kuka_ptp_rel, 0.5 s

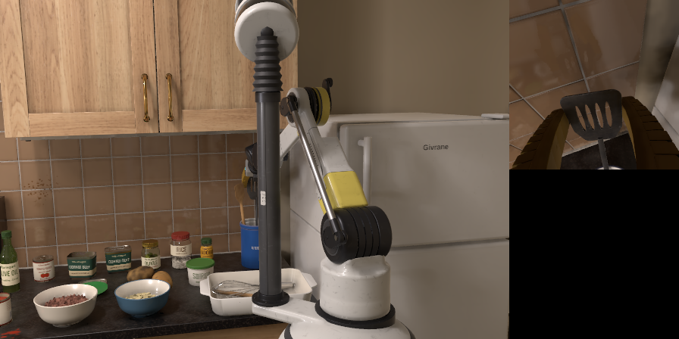R joints -52 43 118 -22 37 -152, 612 649 284, 67 49 -56, 58 -81 -2, 74. Torso joints 230. Camera -989 -427 625, 82 55 -15, 56 -83 -2

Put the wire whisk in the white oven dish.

PTP_REL {A1 -0.03, A2 -0.04, A3 0.27, A4 -0.27, A5 -0.29, A6 0.22}
GRIP(83.8)
